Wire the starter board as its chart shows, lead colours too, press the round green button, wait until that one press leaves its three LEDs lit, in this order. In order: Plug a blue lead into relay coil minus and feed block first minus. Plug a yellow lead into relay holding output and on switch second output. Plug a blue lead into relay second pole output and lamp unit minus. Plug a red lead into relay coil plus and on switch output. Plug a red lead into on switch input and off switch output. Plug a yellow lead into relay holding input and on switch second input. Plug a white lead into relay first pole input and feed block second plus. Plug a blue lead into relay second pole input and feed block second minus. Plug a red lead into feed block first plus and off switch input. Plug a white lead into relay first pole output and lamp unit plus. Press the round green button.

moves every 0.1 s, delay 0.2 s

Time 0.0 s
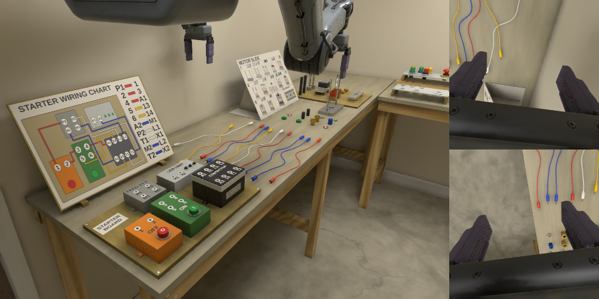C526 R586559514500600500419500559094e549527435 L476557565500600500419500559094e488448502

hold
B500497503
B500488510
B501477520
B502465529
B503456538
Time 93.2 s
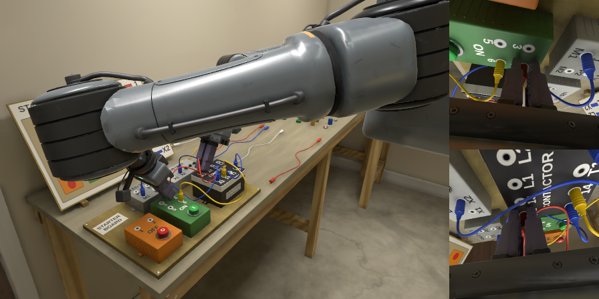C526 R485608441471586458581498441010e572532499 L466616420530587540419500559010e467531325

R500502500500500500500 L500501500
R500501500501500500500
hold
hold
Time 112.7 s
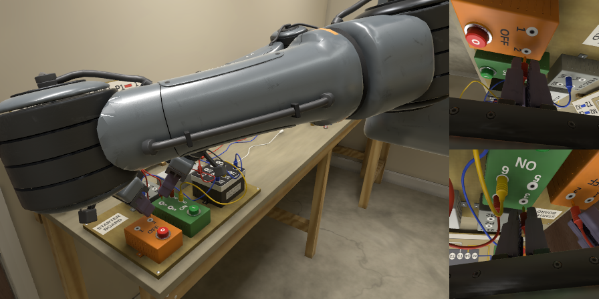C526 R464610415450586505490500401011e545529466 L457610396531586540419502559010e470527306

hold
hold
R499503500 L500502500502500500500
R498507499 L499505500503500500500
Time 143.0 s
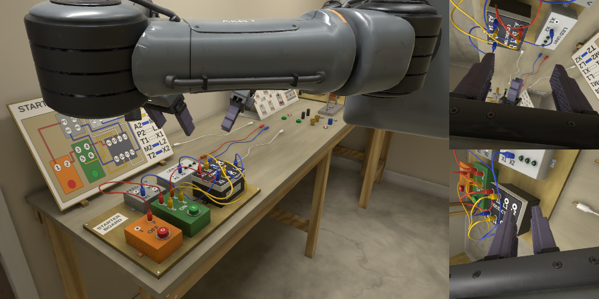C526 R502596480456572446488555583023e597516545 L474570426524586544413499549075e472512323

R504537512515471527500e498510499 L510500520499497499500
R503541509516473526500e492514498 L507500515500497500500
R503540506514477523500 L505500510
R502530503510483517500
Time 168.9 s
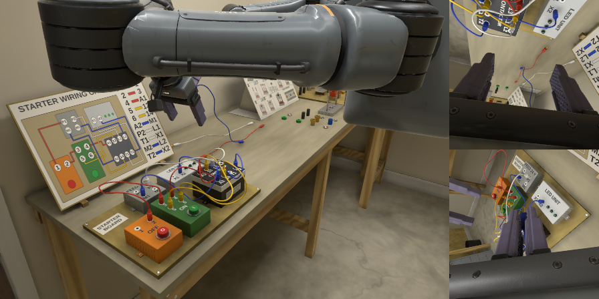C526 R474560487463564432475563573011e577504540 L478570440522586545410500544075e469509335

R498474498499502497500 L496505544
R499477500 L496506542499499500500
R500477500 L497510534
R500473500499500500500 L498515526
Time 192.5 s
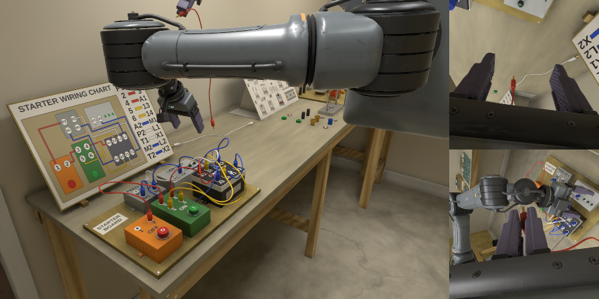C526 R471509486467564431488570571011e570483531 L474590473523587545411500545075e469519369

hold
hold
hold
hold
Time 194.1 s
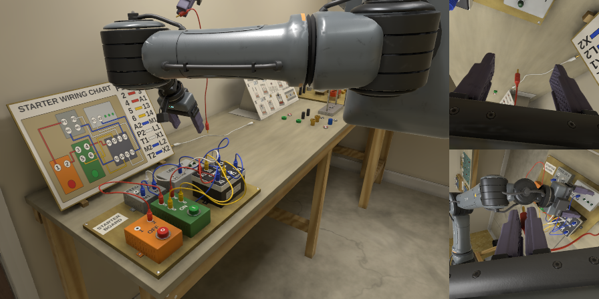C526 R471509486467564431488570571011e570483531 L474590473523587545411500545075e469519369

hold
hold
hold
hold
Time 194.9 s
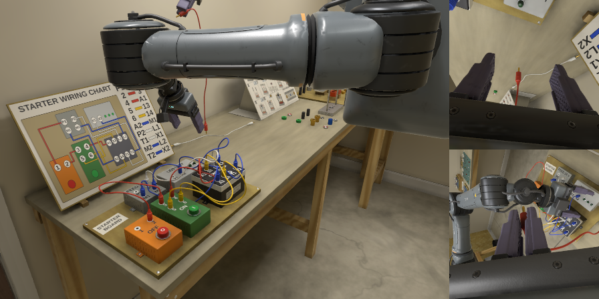C526 R471509486467564431488570571011e570483531 L474590473523587545411500545075e469519369

hold
hold
hold
hold
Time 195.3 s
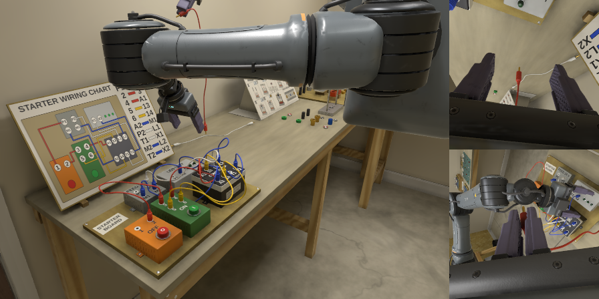C526 R471509486467564431488570571011e570483531 L474590473523587545411500545075e469519369

hold
hold
hold
L503505507500500500460
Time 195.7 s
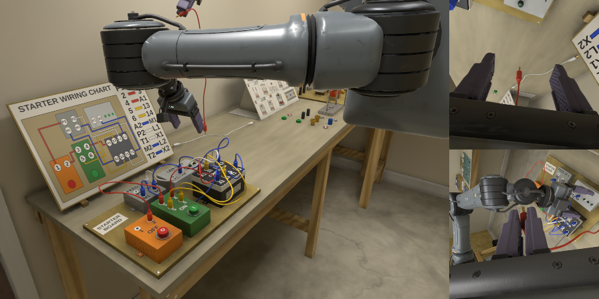C526 R471509486467564431488570571011e570483531 L474590473523587545411500545075e469519369

L507511514500500499460
R500500500 L511517523500500499460
L513519528500499499460
L514515529500499499472
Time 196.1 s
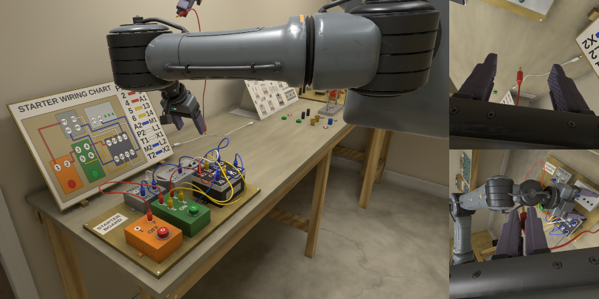C526 R471509486467564431488570571011e570483531 L477594479523586545411501545055e471522375

L513509527
L510504521
L507501515
L504500509
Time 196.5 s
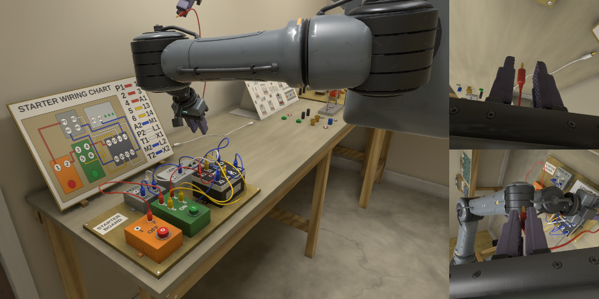C526 R471509486467564431488570571011e570483531 L483599491524586545410502544027e476525387

L502500504500500500473
hold
L500500500
hold
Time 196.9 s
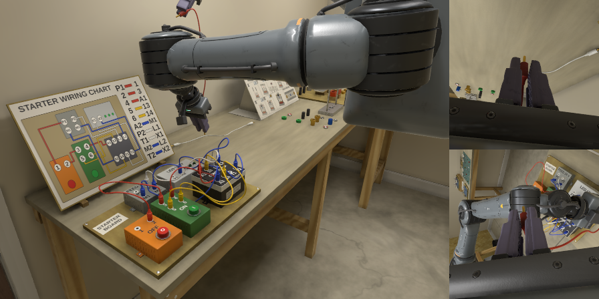C526 R471509486467564431488570571011e570483531 L484599493524586545410502544011e478525390

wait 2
R499504499499504496500 L499493498e498492496
R499510497498508491500 L498483494
R498518493497514485500 L496471489
R498525491495520479500 L495461484
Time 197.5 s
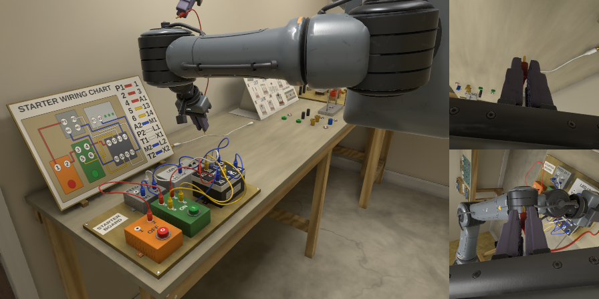C526 R471511486467565432497571570011e570484531 L484595492524586545410502544010e477522388

R498529490494525475500e494511501 L494457480
R498532490494527473500 L493458475
R497532490494528473500 L491468467
R497532489494528474500 L488479459
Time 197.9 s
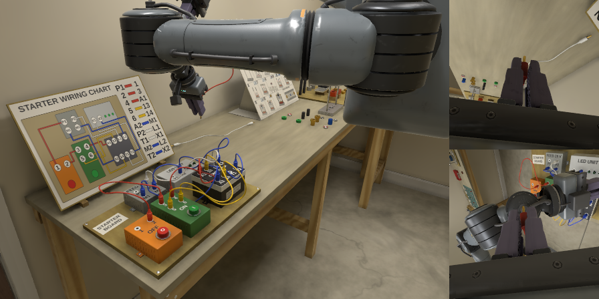C526 R470521482468571437540570559011e568488531 L481580485524586545410502544010e473515381

R498532489495529475500 L486489452
R498532489495530476500 L484495447e492496448
R498532489495531476500 L483498445500500501500
R497531489495531477500 L484498445
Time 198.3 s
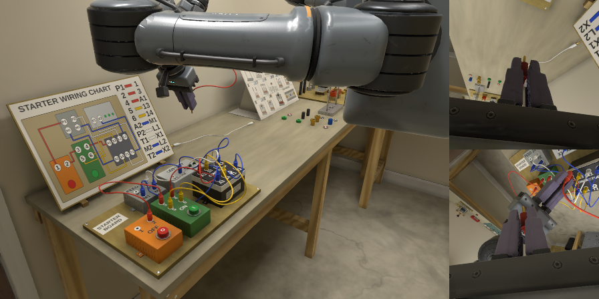C526 R469538477472579445587545520011e561496530 L475571463524586545410502544010e467511358

R497531490496531478500e488505493 L484499445
R498530491497531479500e489503493 L484499445
R498524492497525483500e489506493 L484498446
R499518494498518488500e491507494 L484498446
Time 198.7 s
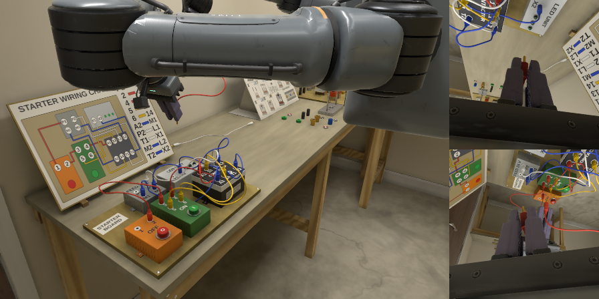C526 R467551472475585453595513473011e555500527 L468570438523586545410501544010e469510334

R500510497499511493500e496503497 L485498448
R500504499499505497500 L486498454500501501500
L490499466
L494499479
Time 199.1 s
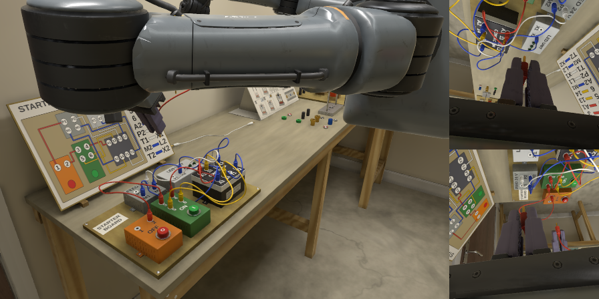C526 R467557470477587455590501456011e553502525 L461569415522586545410500544010e475510315

L497499490
hold
hold
hold
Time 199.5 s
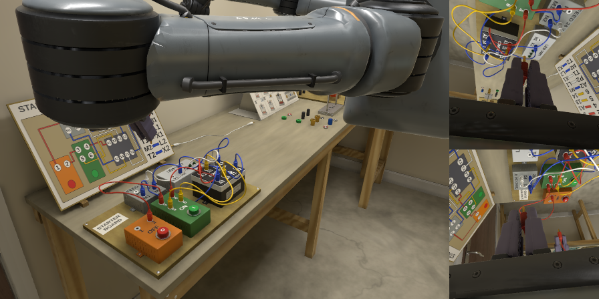C526 R467557471477586455590501456011e553502525 L459569409522586545410500545010e477510311

hold
hold
hold
R496503493500501500500 L498501497
R490508484 L497503492500501500500
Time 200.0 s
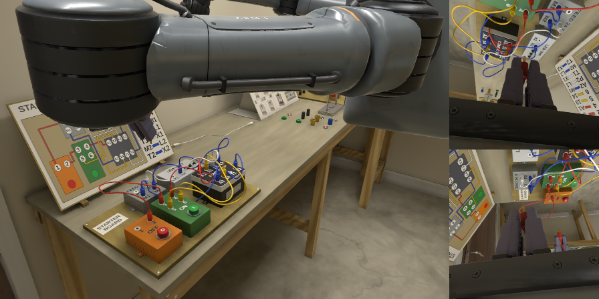C526 R467557471477586455590501456011e553502525 L459569409522586545410500545010e477510311

R483514471500503499500 L495505485500503500500
R477520462500504499500 L492505481500504500500
R472523455500505500500 L491506478500504500500
R471524454500505501500 L491508476500505500500
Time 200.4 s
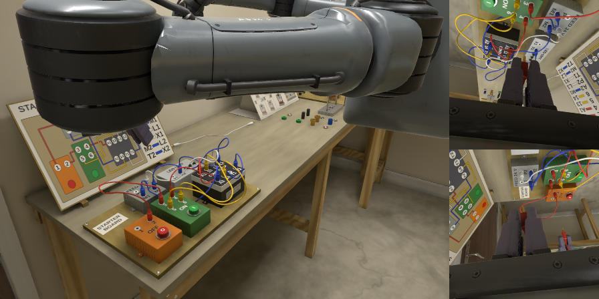C526 R460563459477587456588500452011e545505518 L457571403524586544412500548010e478511309

R473527456500505501500 L492513477500505500500
R476532461500505500500 L492519480500504500500
R481541470500504500500 L494531485500504500500e502505498
R486550478500504500500e487524476 L496543489500503500500
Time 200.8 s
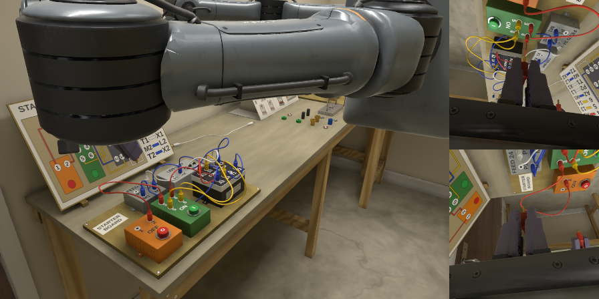C526 R448575440474587458584499446011e533512502 L453576393527586543416500554010e480512305

R491554485500504500500e494525482 L498549493500503501500
R493554490500503501500 L498551494500503501500
R496549494 L499547496
R498539497500501500500 L499538498
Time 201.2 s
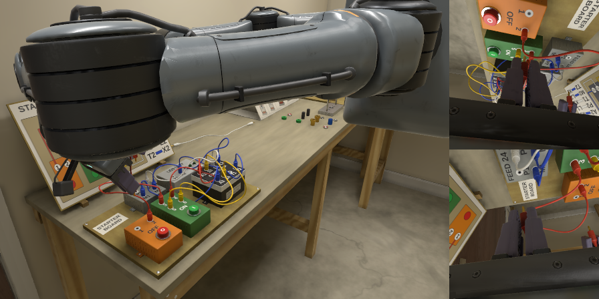C526 R444598432472587459581499442011e529523493 L452597390529586541419500558010e479517307

R499526499 L499526499
R500516500 L500515500
R500507501 L500507500
R500502500
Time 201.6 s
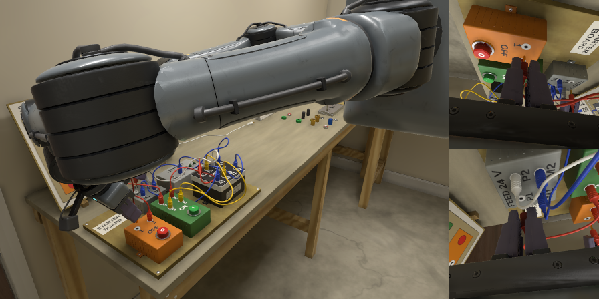C526 R443610431471587459581499441011e528530489 L452609389529586541419499558010e478522308

hold
hold
hold
hold
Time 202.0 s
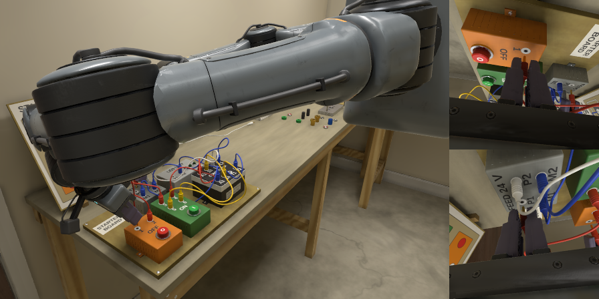C526 R443611431471587460581499441011e528531489 L452610389529586541419499558010e478522308

R499504499 L499502500
R497508499499500501500 L499505500
R498508499 L500506500
R500506499 L500506500
R500505500 L500505500
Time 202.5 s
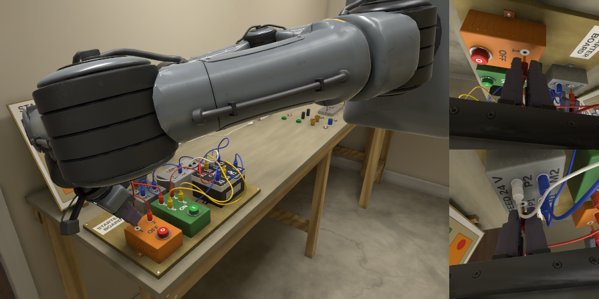C526 R442613430471586459581499441011e528532488 L452611389529586541419499558010e478523309

R501505500 L501505499
L501503499499501500500
hold
hold
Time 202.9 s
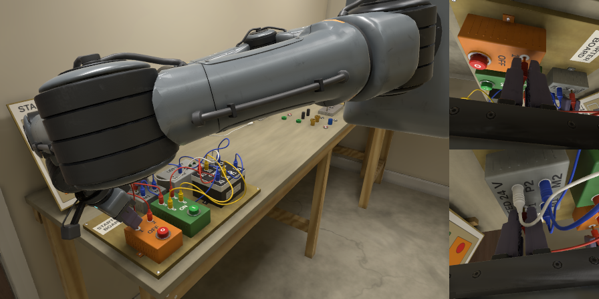C526 R442615430471586459581499441011e529533487 L452613389529586541419499558010e478524309

R501505501501501499500 L501505499
R502508501 L501508498
R503512502501500498500 L502510497498499500500
R505514502 L503510496
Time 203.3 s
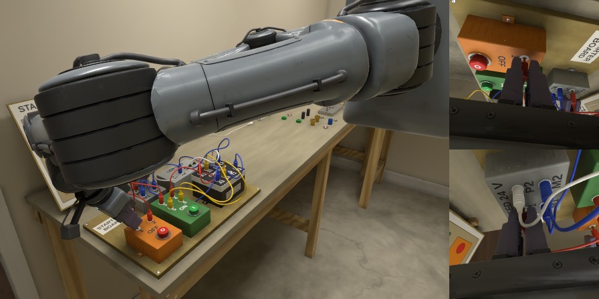C526 R442615430471586459581499441011e529533487 L452614389529586541419500559010e478524310

R506515502502500498500 L504512496497500500500
R506514503 L505513495
R507513503503500497500
R506512503 L504509496
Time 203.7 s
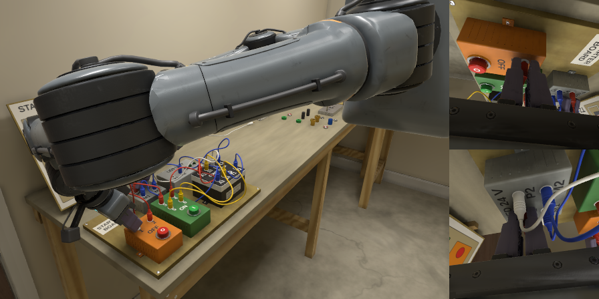C526 R442617430471586458581499441011e529535487 L451615389530586540419500559010e478525310

R503508502501501499500 L502505498499500500500
R501503501500501501500 L500501500500500501500
R500502501 L500501501
L500501501500500500500
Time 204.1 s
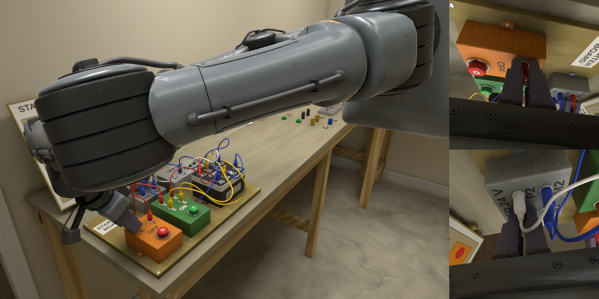C526 R442617430471586458581499441011e529535487 L452616389530586541419500559010e478525310

hold
hold
hold
R500500500500500500500
hold
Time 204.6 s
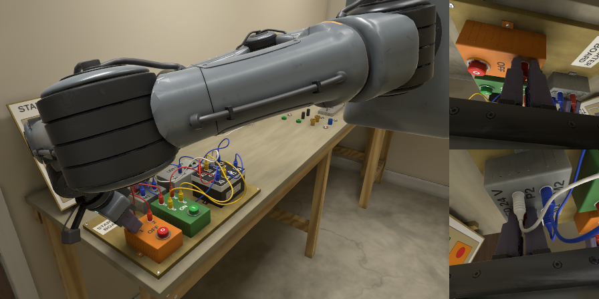C526 R442617430471586459580499441011e529535487 L452616389530586541419500559010e478525310

hold
hold
R500500500500500500510 L500501501500500500510
R500500501500500500507 L500501501500500500508
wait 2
R500500500
hold
R500500500 L500499499
